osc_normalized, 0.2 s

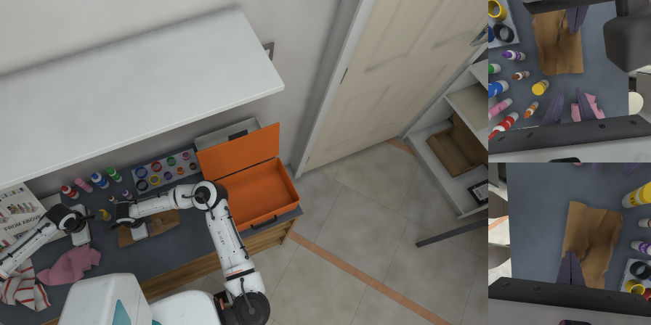R 449 16 38, 0 0 -100, 100 -2 0, 0. L 487 180 97, 0 -1 -100, -100 1 0, 31. Base. Camera 63 -234 1281, 38 -15 -91, -38 -93 -1

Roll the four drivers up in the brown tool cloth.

[-0.001, -0.003, 0.010, 0.000, 0.000, 0.000, 0.92, 0.000, 0.000, 0.000, 0.000, 0.000, 0.000, 0.52, 0.000, 0.000, 0.000]
